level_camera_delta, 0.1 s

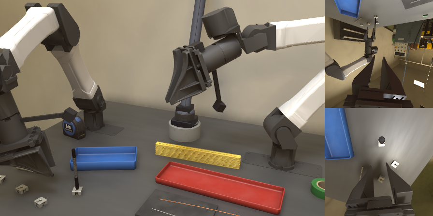R -253 392 663, 22 97 4, 16 0 -99, 38. L 23 251 725, -85 35 -40, 39 -10 -92, 21. Camera 456, 0 35 94, 100 0 0

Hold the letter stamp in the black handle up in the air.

R510506494501510498500 L487492522490507508500
